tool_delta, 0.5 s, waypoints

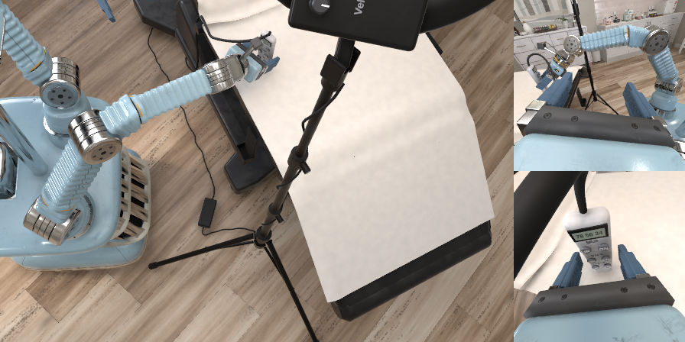R 136 1312 801, 57 53 63, 75 0 -67, 66. L -214 1200 851, 49 13 -86, -85 30 -44, 94. Camera 2181, 8 94 33, 100 -9 0

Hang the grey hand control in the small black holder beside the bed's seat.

R501500500500500500470 L500500500500500500500
